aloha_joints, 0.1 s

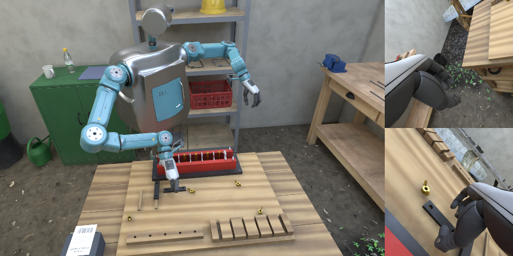R joints 55 53 -88 119 19 -86 108, 416 -269 891, 0 0 -100, 84 -54 0, 27, tips 16 18 107, 16 76 108, 6 43 74. L joints 48 80 -51 131 52 -66 54, 421 331 1056, 0 0 -100, -100 0 0, 23, tips 15 -28 124, 22 -66 125, 5 -66 125. Torso joints 394. Base. Camera 1002 -763 1716, -57 60 -56, 74 67 -3
[0.846, 1.398, -0.885, 2.279, 0.904, -1.160, 0.940, 0.24, 0.015, -0.028, 0.124, 0.022, -0.066, 0.125, 0.005, -0.066, 0.125, 0.965, 0.933, -1.542, 2.071, 0.326, -1.498, 1.882, 0.28, 0.016, 0.018, 0.107, 0.016, 0.076, 0.108, 0.006, 0.043, 0.074, 0.394, 0.000, 0.000, 0.000]

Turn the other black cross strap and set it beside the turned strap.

[0.846, 1.398, -0.885, 2.279, 0.904, -1.159, 0.940, 0.25, 0.015, -0.028, 0.125, 0.022, -0.066, 0.125, 0.005, -0.067, 0.125, 0.947, 0.888, -1.508, 2.042, 0.351, -1.594, 1.969, 0.28, 0.015, 0.017, 0.106, 0.016, 0.076, 0.108, 0.006, 0.043, 0.074, 0.394, 0.000, 0.000, 0.000]
